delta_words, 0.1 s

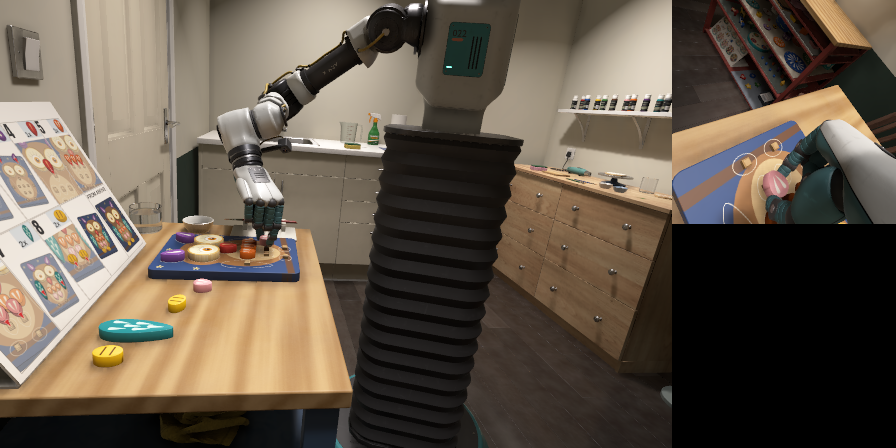R -115 259 746, 0 100 0, 62 0 -78, 11, tips 15 29 124, 15 63 126, 7 45 63, -10 43 56, -22 42 51. Base. Camera 305, 3 28 96, 100 -9 0

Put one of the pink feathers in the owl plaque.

R down 6 tipaway 0 close 11t501509498i501491498m500500500r500500500l501500500 B500500500
